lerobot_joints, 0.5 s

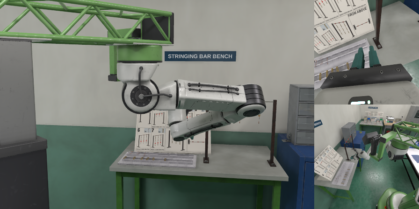R joints 38 89 -126 133 1 -67 -75, 809 194 974, 76 34 -55, 40 -92 0, 18. Torso joints 427. Base. Camera -325 -743 1337, 69 71 -14, 71 -70 0
{"j1.pos": 37.8, "j2.pos": 88.8, "j3.pos": -125.9, "j4.pos": 133.2, "j5.pos": 0.6, "j6.pos": -67.3, "j7.pos": -74.8, "grip.pos": 20, "t1.pos": 426.5, "forward.pos": 0.0, "left.pos": 0.0, "turn_left.pos": 0.0}

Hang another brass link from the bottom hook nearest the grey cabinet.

{"j1.pos": 28.4, "j2.pos": 96.7, "j3.pos": -117.7, "j4.pos": 132.4, "j5.pos": 37.7, "j6.pos": -66.9, "j7.pos": -79.2, "grip.pos": 20, "t1.pos": 426.5, "forward.pos": 0.0, "left.pos": 0.0, "turn_left.pos": 0.0}
